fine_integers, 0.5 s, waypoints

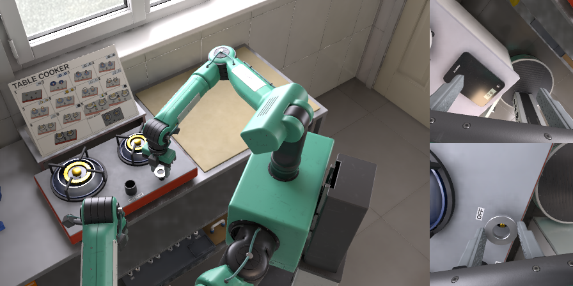R 495 -135 112, 1 0 -100, -100 9 -1, 47. L 406 311 322, 0 0 -100, 0 -100 0, 110. Base. Camera -18 764 1428, 22 -63 -75, -93 -36 3
49497,-13476,11173,-21156,23214,-108,4676,40606,31120,32183,-31411,2,25,11000,0,0,0

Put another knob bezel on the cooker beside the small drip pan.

49312,-13549,10615,-21158,23215,-107,3705,40624,31133,32171,-31409,3,28,11000,-1,-3,-5
